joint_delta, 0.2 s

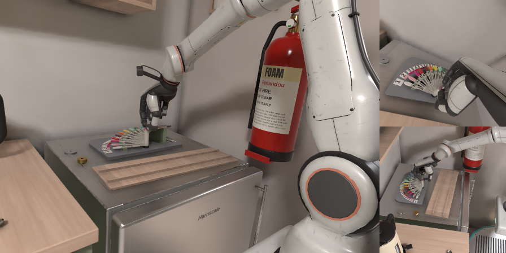R joints 3 15 103 -11 28 6, 711 -13 83, 2 7 -100, 98 -19 1, 12, tips 25 43 155, 25 90 157, 9 62 105, -14 57 93, -30 56 84. Torso joints 432. Base. Camera -49 430 321, 74 -63 -24, -62 -78 11

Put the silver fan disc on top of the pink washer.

R500495496499511496508t499492501i499508500m500500500r500500500l500500500 B500500500
